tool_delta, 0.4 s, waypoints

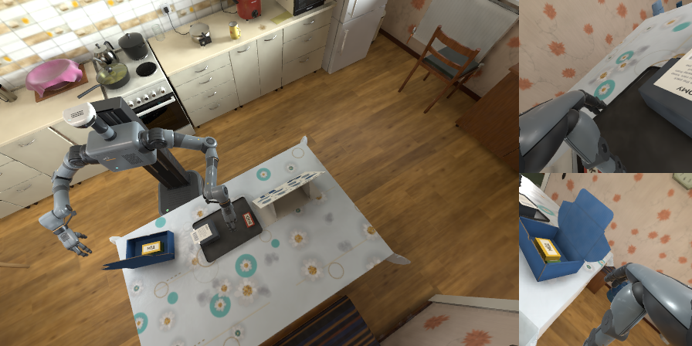R -1063 1236 193, 14 97 -18, 59 -23 -77, 96, tips 17 -13 122, 29 106 123, 6 107 124, -13 40 67. L -263 1309 334, 2 100 -5, -37 5 93, 96, tips 16 13 122, 29 -106 124, 6 -107 125, -13 -40 66. Base. Camera 1403, -6 89 44, 100 7 0

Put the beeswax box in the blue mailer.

R500500500t500500500i500500500m500499500r500500500 L406490531501499496500t500500500i500500500m500500500r500500500 B500500500
